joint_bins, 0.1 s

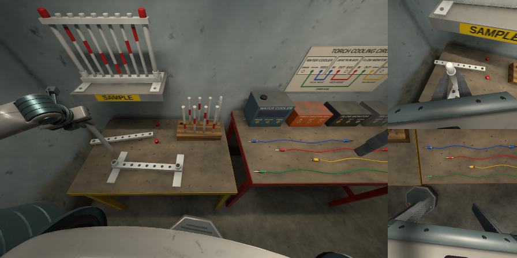R joints 6 101 4 116 104 -93 27, 410 -536 481, 0 0 -100, 0 -100 0, 128. L joints 114 97 -119 135 -131 80 -101, 464 573 378, 48 35 -80, 59 -81 0, 24. Torso joints 828. Base. Camera 130 12 829, 64 10 -76, 15 -99 0

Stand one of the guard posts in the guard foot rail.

128 128 128 128 128 128 128 255 125 137 131 127 133 116 107 2 128 128 128 128
